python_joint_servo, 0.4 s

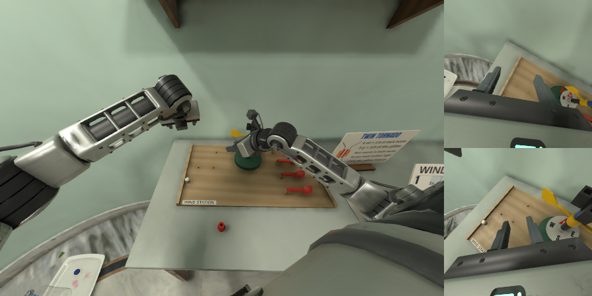R joints 2 46 -7 125 -140 62 13, 469 -254 170, 72 25 -65, 33 -94 0, 35. L joints 77 -3 -75 74 -142 82 62, 571 -101 254, 63 -11 -77, -17 -98 0, 70. Torso joints 468. Base. Head -26 43. Camera 115 -36 546, 66 -32 -68, -43 -90 0
right.servo_j([0.036, 0.808, -0.125, 2.185, -2.444, 1.082, 0.227])
right.gripper.move(0.035)
left.servo_j([1.352, -0.049, -1.303, 1.292, -2.481, 1.440, 1.086])
left.gripper.move(0.070)
torso.move(0.468)
base.move(0.000, 0.000, 0.000)
head.move(-0.450, 0.750)

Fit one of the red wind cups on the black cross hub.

right.servo_j([0.009, 0.830, -0.103, 2.188, -2.412, 1.058, 0.208])
left.servo_j([1.354, -0.048, -1.304, 1.297, -2.485, 1.441, 1.089])
base.move(0.000, 0.000, -0.002)
